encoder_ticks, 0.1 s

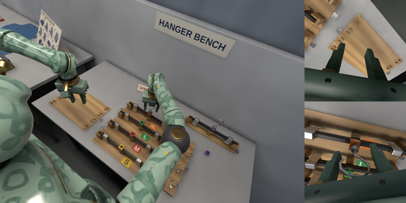R joints 102 10 -94 59 -121 105 -10, 611 -71 121, 0 -1 -100, 43 -90 1, 56. L joints 132 52 -109 131 140 -100 136, 374 201 210, 0 0 -100, -50 87 0, 40. Torso joints 266. Base. Camera 168 -259 751, 60 26 -76, 53 -83 14
3205,2162,975,2721,676,3246,1940,56,3554,2642,813,3543,3641,911,3592,40,266,0,0,2048

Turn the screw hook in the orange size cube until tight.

3221,2161,944,2721,715,3222,1653,16,3554,2642,813,3543,3641,911,3592,40,266,0,0,2048
